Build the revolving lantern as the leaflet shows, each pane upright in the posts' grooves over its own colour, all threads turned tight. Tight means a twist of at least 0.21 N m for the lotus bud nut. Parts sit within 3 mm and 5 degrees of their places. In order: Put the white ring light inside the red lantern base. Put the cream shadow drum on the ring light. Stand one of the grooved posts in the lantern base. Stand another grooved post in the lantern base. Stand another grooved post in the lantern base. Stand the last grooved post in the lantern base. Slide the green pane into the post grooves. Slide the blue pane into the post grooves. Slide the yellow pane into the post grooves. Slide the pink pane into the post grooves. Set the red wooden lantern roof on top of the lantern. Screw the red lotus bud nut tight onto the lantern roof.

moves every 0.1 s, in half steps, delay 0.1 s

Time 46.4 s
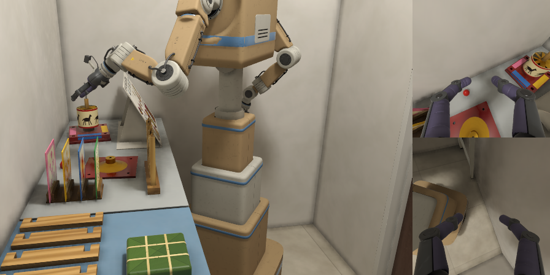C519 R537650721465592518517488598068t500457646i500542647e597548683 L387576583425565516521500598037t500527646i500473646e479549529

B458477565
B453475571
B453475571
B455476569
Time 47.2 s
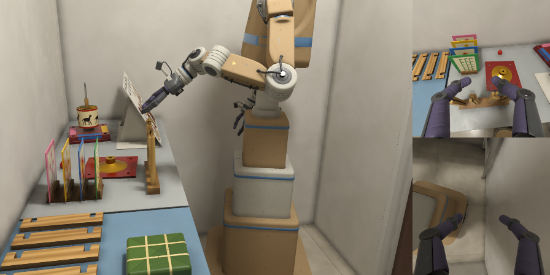C519 R544650726460592503480488597068t500457646i500542647e613548712 L456575542424564488484500599037t500527646i500473646e559549526

hold
hold
hold
hold
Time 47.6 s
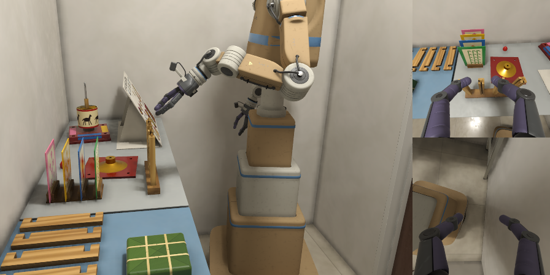C519 R544650727460592502476488596068t500457646i500542647e614548716 L464575540425564484480500598037t500527646i500473646e568549528

hold
L501508502t500498500i500502500
L496524501i500504499
L494540500t500492498i500512497
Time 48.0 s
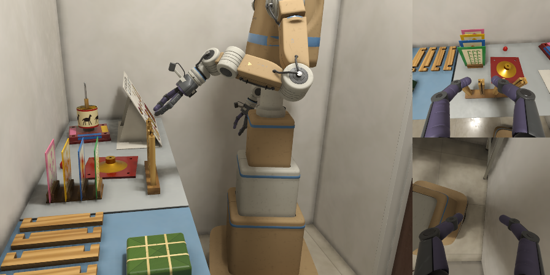C519 R545650727460592502476488596068t500457646i500542647e614548716 L463576540425564484480500598037t500527646i500473646e568549528

L491548497t500497499i500504499
L491550497t500492498i500511497
L491546499t500503501i500496502
L489542499
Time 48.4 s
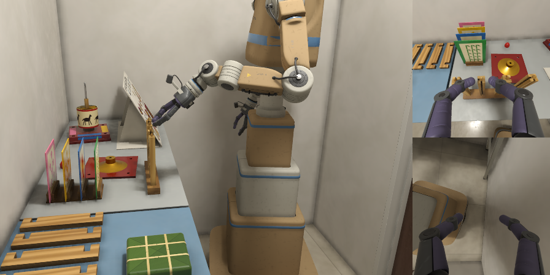C519 R544650727460592502476488596068t500457646i500542647e614548716 L461586539425565484480500598022t500521644i500482644e570551531

L487536498e491504505
L489530499
L494520500
L498510501i500499500
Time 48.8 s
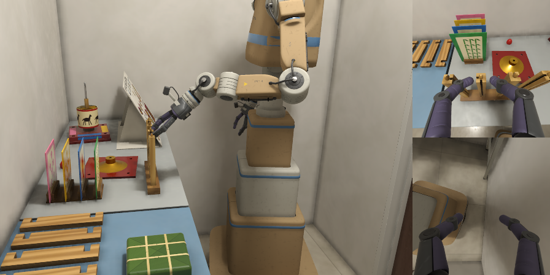C519 R544650727460592502476488596068t500457646i500542647e614548716 L458595538425564484480500598030t500524646i500478647e568553533

hold
hold
hold
Lt500496500i500505500
hold
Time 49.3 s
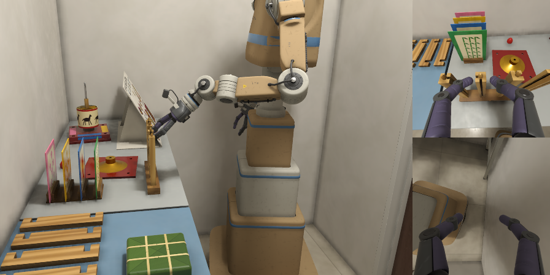C519 R544650727460592502476488596068t500457646i500542647e614548716 L458597538425564484480500598031t500524646i500477647e568553533

Lt500496500i500505500
Lt500496501i500505500
Lt500496501i500505500
Lt500496500i500505500
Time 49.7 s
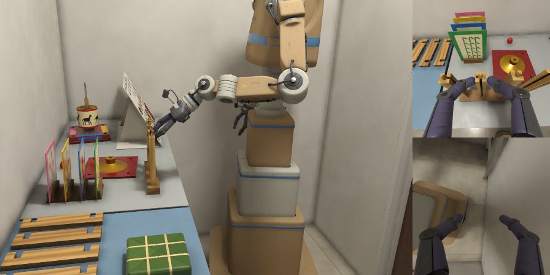C519 R544650727460592502476488596068t500457646i500542647e614548716 L458597538425564484480500598019t500519646i500483647e568553533

Lt500494500i500505500
Lt500494498i500509497
Lt500483492i500525487
Lt500473484i500539474
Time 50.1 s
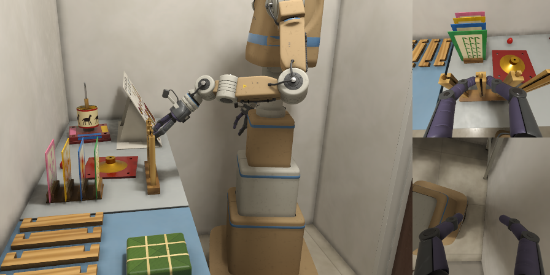C519 R544650727460592502476488596068t500457646i500542647e614548716 L458597538425564484480500598013t500515646i500485647e568553533

L501488502t500471482i500542470
L501472502t500471483i500542471
L500458500
L501452502
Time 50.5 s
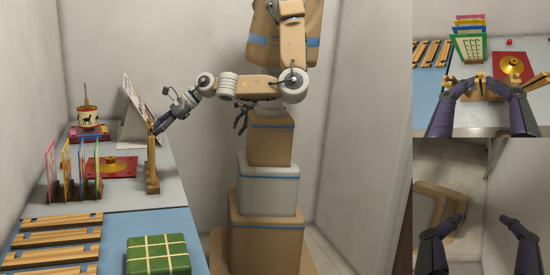C519 R544650727460592502476488596068t500457646i500542647e614548716 L458593538425564484480500598011t500513645i500486646e568553533

L501448502
L501446502e490490486
L501458502
L501478502
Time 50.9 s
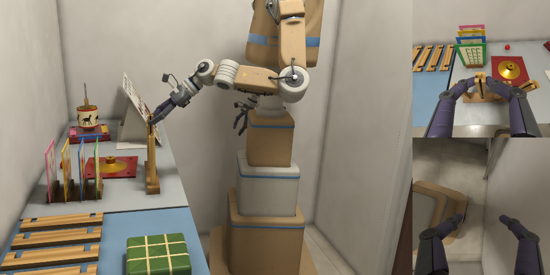C519 R544650727460592502476488596068t500457646i500542647e614548716 L458583538425564484480500598011t500513645i500486646e567551531

hold
hold
hold
B502501497
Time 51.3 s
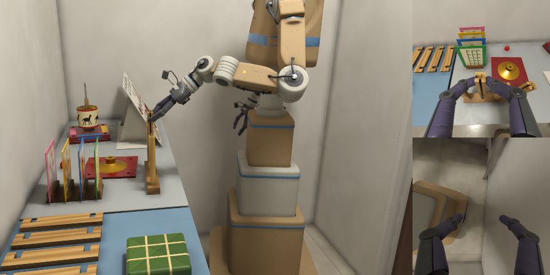C519 R544650727460592502476488596068t500457646i500542647e614548716 L458582538425564484480500598011t500513645i500486646e566551530

B509504486
L500498500 B520509471
B531513456
B539516444
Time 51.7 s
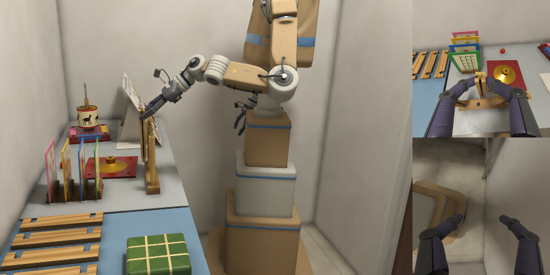C519 R544650726460592504482488598068t500457646i500542647e613548712 L447581543424564489485500599011t500513645i500486646e557551529

B545518434
B549519429
B551520427
B548519432
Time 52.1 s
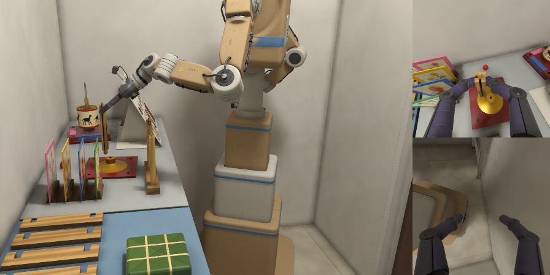C519 R540650723462592512501488599068t500457646i500542647e606548697 L409582562423564504505500600011t500513645i500486646e517551527

B544518436
B538515444
B529512458
B518508474
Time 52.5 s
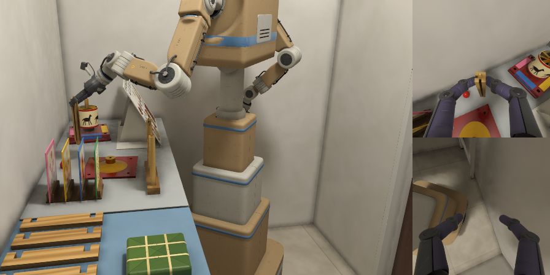C519 R537650721465592518519488597068t500457646i500542647e597548683 L379582586426565517523500597011t500513645i500486646e477551533

B508503488
hold
hold
hold
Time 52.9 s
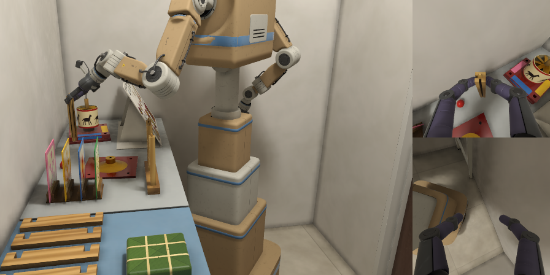C519 R537650721465592519522488597068t500457646i500542647e594548680 L375581592426564520526500597011t500513645i500486646e467551535

hold
hold
hold
hold
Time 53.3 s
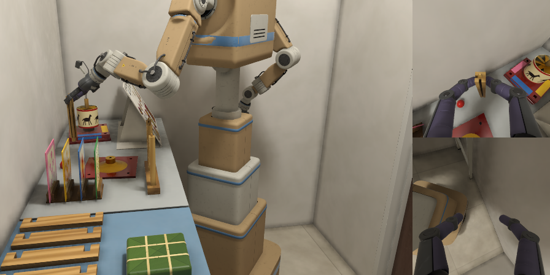C519 R536650721465592519522488597068t500457646i500542647e594548680 L374582591426564520526500597011t500513645i500486646e467551536

L504492516500502500500
L506486533500506500500
L513480557500514500500
L521476577500520500500
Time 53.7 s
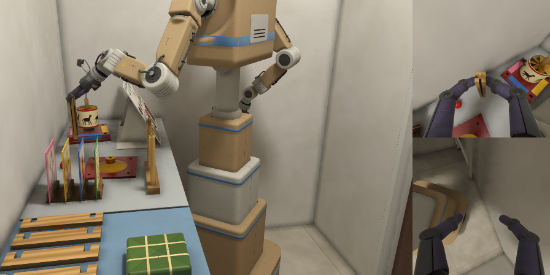C519 R536650721465592519522488597068t500457646i500542647e594548680 L375580596427564522529500596011t500513645i500486646e466552537

L529474594500528500500e472510538
L535476603500534500500e469508540
L536480607500538500500e467506546
L533486604500538500500e464504549
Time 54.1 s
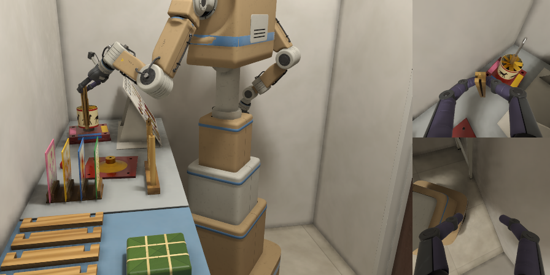C519 R537650721465592519522488597068t500457646i500542647e594548680 L382575617433564537549501587011t500513645i500486646e461554545

L526490605501538499500e459500553
L519492606501540499500
L511496609500540500500t500472484i500543470
L502500609500540500500
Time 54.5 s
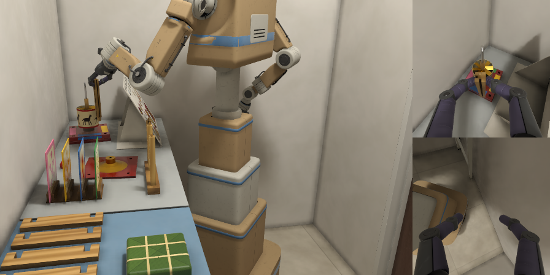C519 R536650721465592519522488597068t500457646i500542647e594548680 L387574640446564554571501570011t500513645i500486646e453554557

L489504607501540499500
L481508604501538499500
L474514594500532500500
L472520580501526501500
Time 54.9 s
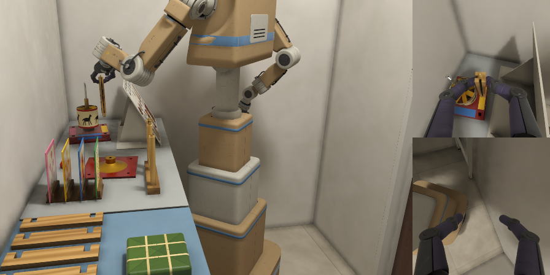C519 R536650721465592519522488597068t500457646i500542647e594548680 L384576663464565567588500548011t500514645i500486646e442550572

L475526560501520501500
L481528541501514501500
L488530522500508500500
L494530508500504500500
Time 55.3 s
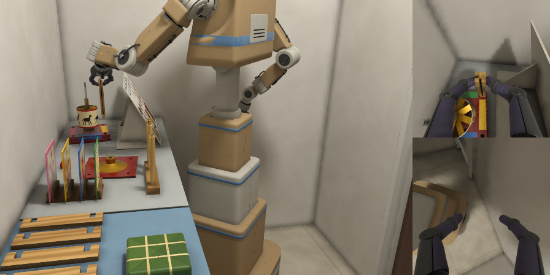C519 R536650721465592519522488597068t500457646i500542647e594548680 L379582676473565572594500535011t500514645i500486646e436543584

L499526501
L499520499
L500512497500500500500
L501506499
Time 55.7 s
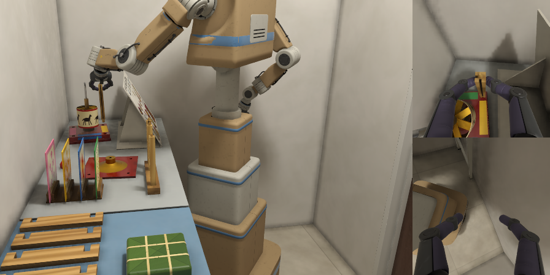C519 R537650721465592519522488597068t500457646i500542647e594548680 L379588677474565572594500533011t500514645i500486646e436542586

L501502499
hold
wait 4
L501496496
hold
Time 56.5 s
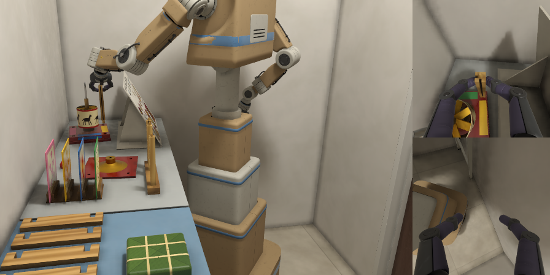C519 R536650721465592519522488597068t500457646i500542647e594548680 L379589677475565572594500533011t500514645i500486646e436542587

hold
hold
Lt500473485
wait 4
L500500500500496500500
L499502501500492500500
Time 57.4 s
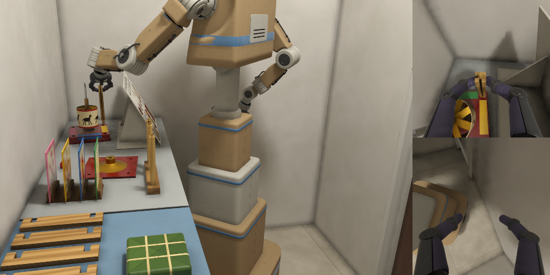C519 R536650721465592519522488597068t500457646i500542647e594548680 L378589676474565572594500534011t500514645i500486646e436542586

L499504501
L500502500501496501500
L500504500
L503510500
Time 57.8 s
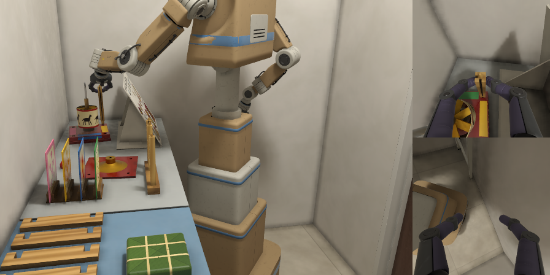C519 R536650721465592519522488597068t500457646i500542647e594548680 L378590677471564571593500538011t500514645i500486646e437543587

L503514500
L506516500500500503500
L507514499
L504512499
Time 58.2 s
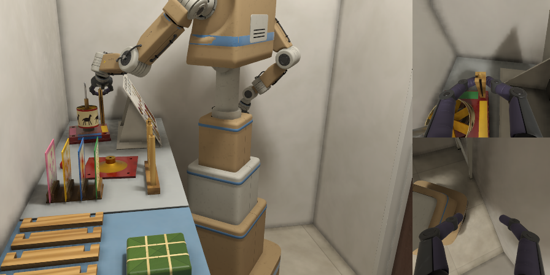C519 R536650721465592519522488597068t500457646i500542647e594548680 L378594677470564571593501538011t500514645i500486646e438544587

L503506497499498501500
hold
L501498499500500500500
hold
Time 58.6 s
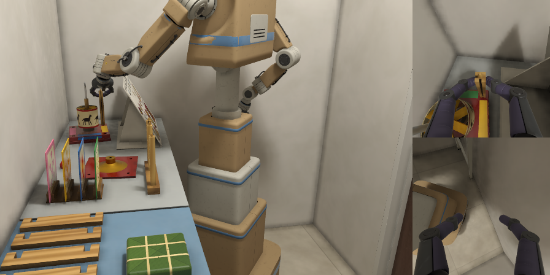C519 R537650721465592519522488597068t500457646i500542647e594548680 L378595677469564570592502538011t500514645i500486646e439545587

hold
Lt500479490i500535479
Lt500493497i500513495
Lt500501500i500499500
Lt500503500i500497500
Lt500504500i500495500
Lt500512500i500488500
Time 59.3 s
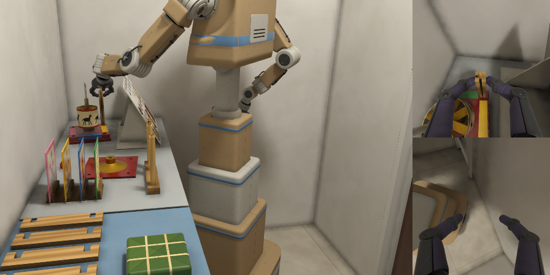C519 R536650721465592519522488597068t500457646i500542647e594548680 L378595677470564571592502538016t500516646i500484647e439545587

hold
Lt500507500i500493500
hold
hold
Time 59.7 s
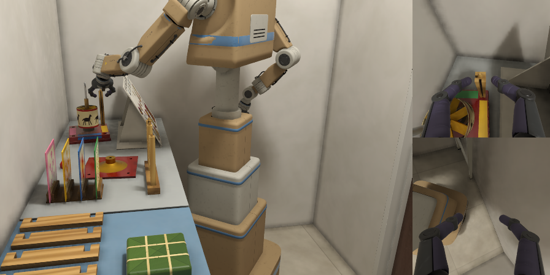C519 R536650721465592519522488597068t500457646i500542647e594548680 L378595677470564571592502538037t500527646i500473647e439545587

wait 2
L503494497
L504480490
L509462483
L515438475500502500500e494502465
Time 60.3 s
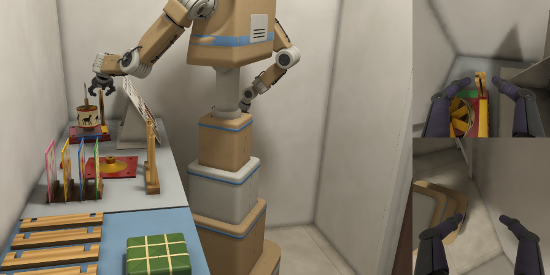C519 R536650721465592519522488597068t500457646i500542647e594548680 L379593676470564570592502538038t500528646i500473647e439545586

L522424468500504500500e489498460
L538418461500508500500
L552422456501510499500
L562430449501512499500
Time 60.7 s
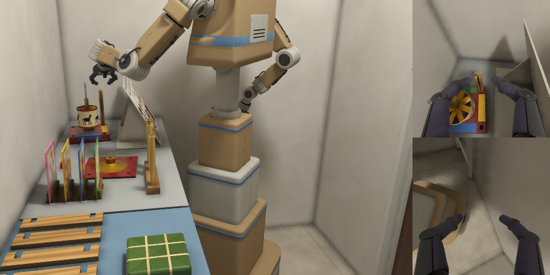C519 R536650721465592519522488597068t500457646i500542647e594548680 L385577669472564572594502535038t500528646i500473647e438546578

L568440441499512499500
L569450434499512499500e496488435
L568460429500514497500e489474411
L565470421500516497500e488458389
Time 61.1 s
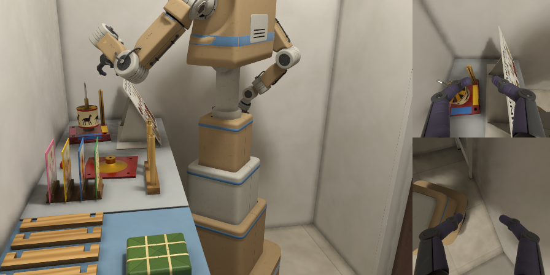C519 R536650721465592519522488597068t500457646i500542647e594548680 L398565656477564573596502528038t500528646i500473647e438546567

L561480414500516497500e500456384
L553488408500514497500e519462390
L544494402500514497500e537468395
L535504400501514499500
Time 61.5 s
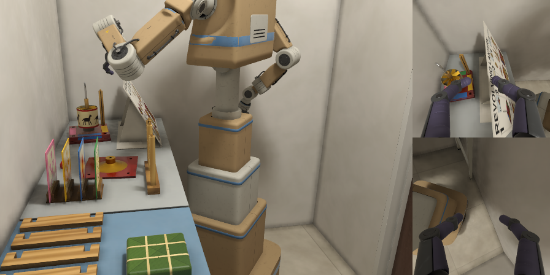C519 R536650721465592519522488597068t500457646i500542647e594548680 L410562638484564575598502519038t500528646i500473647e439538544

L529514403501514499500
L526526403500514500500
L523534409500512500500
L522546416500510500500
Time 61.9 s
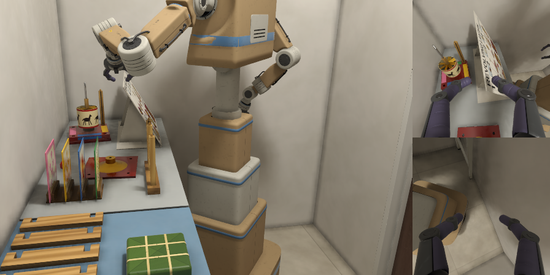C519 R536650721465592519522488597068t500457646i500542647e594548680 L416566617492564576600501509038t500528646i500473647e452531523

L521552427499508499500
L521546444499506499500
L518532464500504500500
L512518483
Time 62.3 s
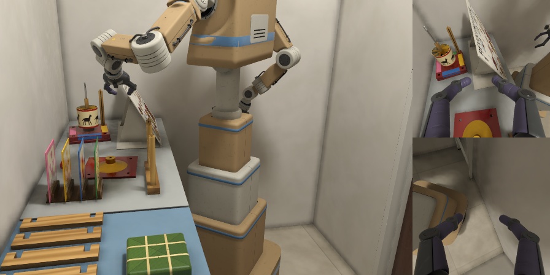C519 R537650721465592519522488597068t500457646i500542647e594548680 L420576602497564577600501504038t500528646i500473647e463527514

hold
hold
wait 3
L501498504
hold
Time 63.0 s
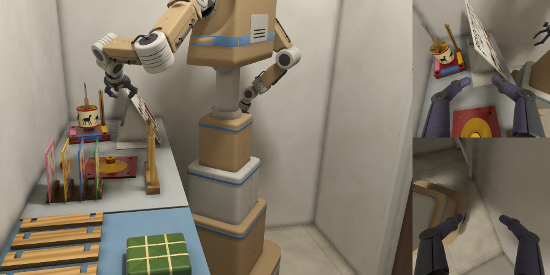C519 R536650721465592519522488597068t500457646i500542647e594548680 L421578601497564577600501503038t500528646i500473647e465527514

hold
hold
B499502505
B494506518
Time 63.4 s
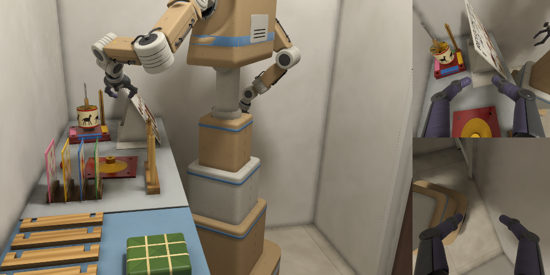C519 R536650721465592519522488597068t500457646i500542647e594548680 L421578601497564577600501504038t500528646i500473647e465527514

B488511536
B483515551
B479518560
B479518559
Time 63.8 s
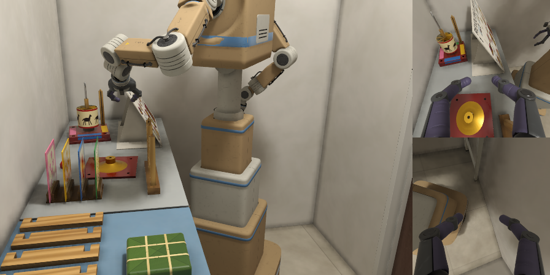C519 R529650715463592515511488599068t500457646i500542647e592548681 L428578582488564576599501515038t500528646i500473647e479527503

B483516551
B488511538
B494505518
hold
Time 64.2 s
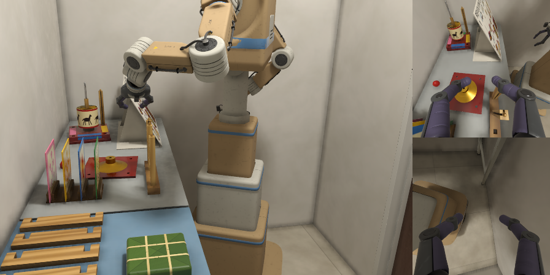C519 R522650706461592510497488599068t500457646i500542647e587548681 L440578561478564574596501528038t500528646i500473647e503527489

hold
hold
hold
L502498499
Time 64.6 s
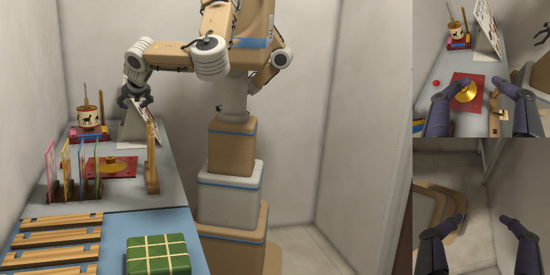C519 R522650707462592510497488599068t500457646i500542647e587548681 L439578562478564574596501528038t500528646i500473647e504527488

hold
hold
E501501
E513514
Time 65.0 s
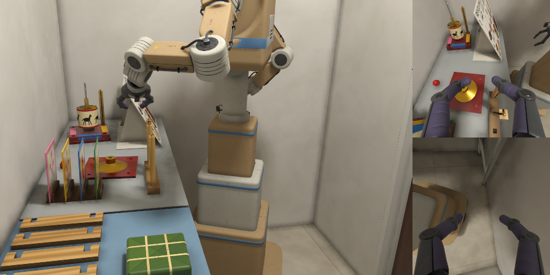C519 R522650706462592510497488599068t500457646i500542647e587548681 L440578562478564574596501528038t500528646i500473647e504527488

E531533
E544547
E540543
hold
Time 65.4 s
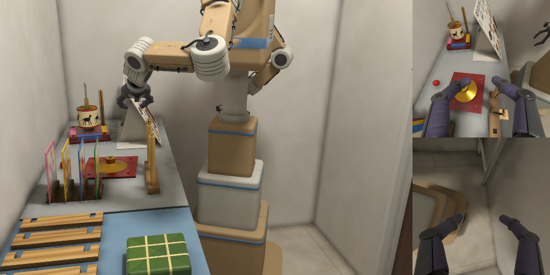C519 R522650706462592510497488599068t500457646i500542647e587548681 L440578562478564574596501528038t500528646i500473647e504527488

hold
hold
hold
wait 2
L502498499
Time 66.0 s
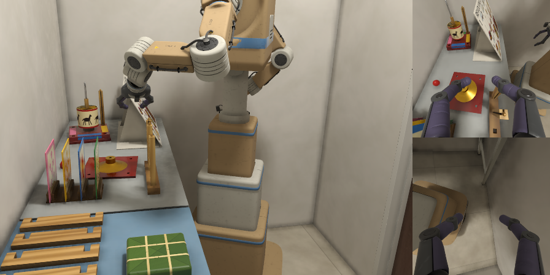C519 R522650706462592510497488599068t500457646i500542647e587548681 L440578562478564574596501528038t500528646i500473647e504527488

L511500490
L524502479500502500500
L540502463500506500500
L548500450500508500500
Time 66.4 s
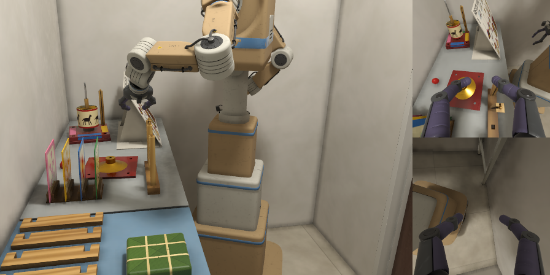C519 R522650706462592510497488599068t500457646i500542647e587548681 L443579559479564574596501527038t500528646i500473647e507527488

L552496442499508498500
L549494445499508498500
L535498460497506499500
L524504477497504499500
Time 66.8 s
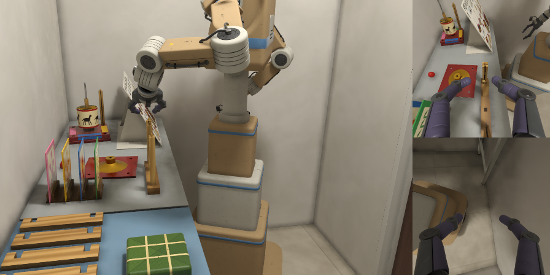C519 R522650706461592510497488599068t500457646i500542647e587548681 L453579547483564575598500522038t500528646i500473647e516522485

L511514496
L503520508500502500500
L498516507
L499508504
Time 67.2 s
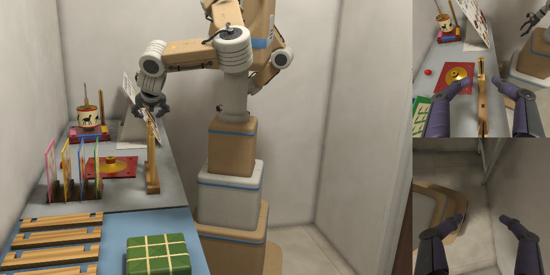C519 R522650706462592510497488599068t500457646i500542647e587548681 L455582545484564575598500520038t500528646i500473647e518521485

hold
hold
hold
L498508507t500498500i500505499
L498522513t500487497i500519494
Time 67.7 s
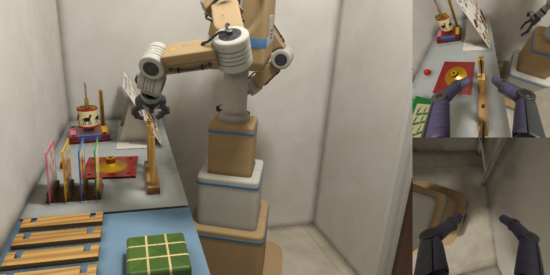C519 R522650706462592510497488599068t500457646i500542647e587548681 L455583546485564575598500520038t500528646i500473647e517522486

L498532518t500496499i500507498
L496536518500502500500t500485495i500520493
L496538518t500504502i500492503
L498534518i500490504
